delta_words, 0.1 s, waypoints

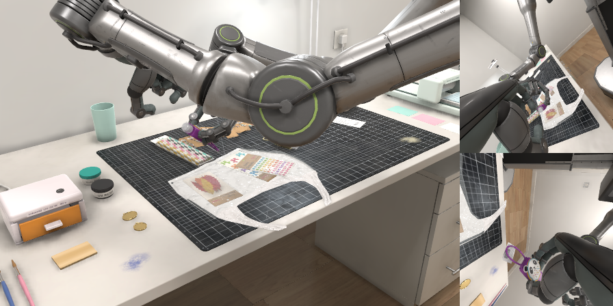R -74 394 914, -66 49 -57, 70 13 -70, 28, tips 18 31 147, 29 78 149, 8 76 149, -12 51 66, -26 50 60. L -131 301 804, -7 96 26, -69 14 -71, 21, tips 20 -29 128, 20 -83 130, 8 -51 88, -12 -48 79, -25 -46 71. Camera 611, -1 44 90, 100 2 0

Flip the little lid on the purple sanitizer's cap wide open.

R left 14 up 8 near 42 tipnear 4 ccw 10 tipleft 9 close 15t501527492i498485496m499486495r500500500l501500501 L right 14 down 32 away 20 tipaway 0 open 1t500502501i500501499m500499500r500500499l500500500
